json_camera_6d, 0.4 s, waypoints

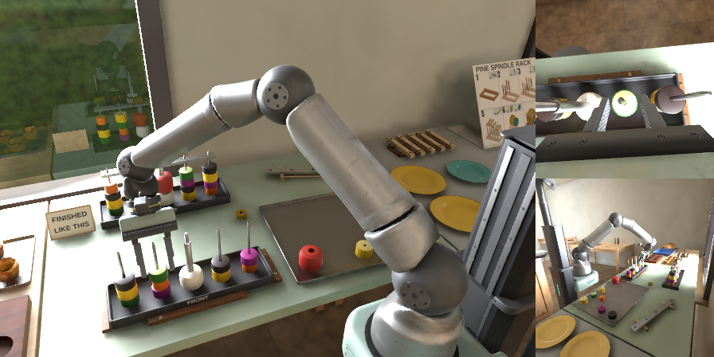R -234 190 885, 18 98 7, -93 19 -31, 47. Base. Camera 718, 1 -85 -53
{"arm": {"position": [-0.234, 0.190, 0.885], "rotation": [0.320, 0.006, -0.947, -0.931, 0.190, -0.313], "gripper": 0.047}, "base": [0.000, 0.000, 0.000]}

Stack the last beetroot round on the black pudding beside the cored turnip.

{"arm": {"position": [-0.229, 0.122, 0.888], "rotation": [0.320, 0.007, -0.947, -0.931, 0.189, -0.313], "gripper": 0.047}, "base": [0.000, 0.000, 0.000]}
